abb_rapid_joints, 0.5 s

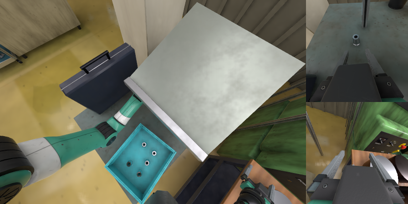R joints 20 12 96 0 -51 -20, 502 -383 102, 79 -29 -54, -15 -95 29, 80. L joints 8 17 81 -1 -50 1, 533 272 37, 74 11 -67, 14 -99 0, 54. Torso joints 255. Base. Camera 238 41 695, 25 27 -93, 73 -68 0
T_ROB_R: MoveAbsJ [20.1,12.1,96.2,0.0,-51.0,-20.1], vmax, fine, tool0;
T_ROB_R: g_MoveTo 80.0;
T_ROB_L: MoveAbsJ [7.6,16.7,81.3,-0.6,-49.8,0.6], vmax, fine, tool0;
T_ROB_L: g_MoveTo 54.0;
Set_torso [254.6];
Set_base [0.0,0.0,0.0];

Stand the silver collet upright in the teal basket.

T_ROB_R: MoveAbsJ [20.1,12.2,96.1,0.0,-51.0,-20.1], vmax, fine, tool0;
T_ROB_L: MoveAbsJ [7.7,20.6,75.4,-0.3,-49.1,0.5], vmax, fine, tool0;
